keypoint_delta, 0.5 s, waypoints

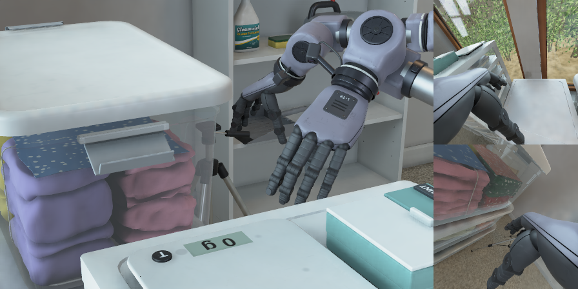R 83 515 1394, 0 100 0, -78 0 63, 96, tips 15 -12 123, 26 105 124, 5 106 125, -16 106 122, -40 102 103. L 107 405 912, -29 96 5, 46 9 88, 96, tips 15 12 123, 26 -105 124, 5 -106 125, -16 -106 122, -40 -102 103. Base. Camera 1333, 0 36 93, 100 1 0

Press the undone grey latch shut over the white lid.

R500538500 L500539500 B500500500
